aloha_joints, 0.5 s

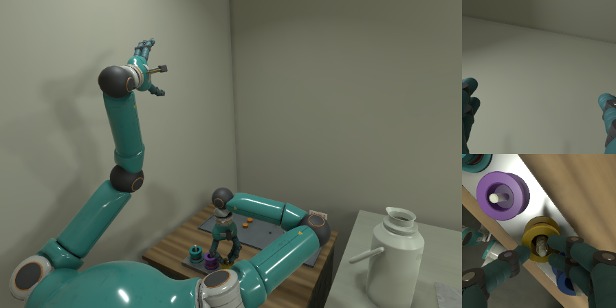R joints 115 77 -59 126 -76 98 -44, 428 -179 82, -1 0 -100, 52 -85 -1, 18, tips 0 -18 145, 12 17 146, -12 18 147. L joints 164 5 1 74 156 109 -162, 461 9 731, 100 2 8, 8 -12 -99, 126, tips 0 75 145, 12 -74 147, -12 -74 147. Torso joints 248. Base. Camera -383 -354 756, 93 16 -33, 15 -99 -5
[2.859, 0.092, 0.023, 1.283, 2.728, 1.897, -2.821, 1.00, 0.000, 0.075, 0.145, 0.012, -0.074, 0.147, -0.012, -0.074, 0.147, 2.005, 1.343, -1.022, 2.202, -1.330, 1.703, -0.762, 0.15, 0.000, -0.018, 0.145, 0.012, 0.017, 0.146, -0.012, 0.018, 0.147, 0.248, 0.000, 0.000, 0.000]

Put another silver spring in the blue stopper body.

[2.864, 0.093, 0.024, 1.277, 2.728, 1.895, -2.821, 1.00, 0.000, 0.075, 0.145, 0.012, -0.074, 0.147, -0.012, -0.074, 0.147, 2.051, 1.385, -1.004, 2.047, -1.295, 1.775, -0.953, 0.14, 0.000, -0.018, 0.145, 0.012, 0.016, 0.147, -0.012, 0.017, 0.147, 0.247, 0.000, 0.000, 0.000]
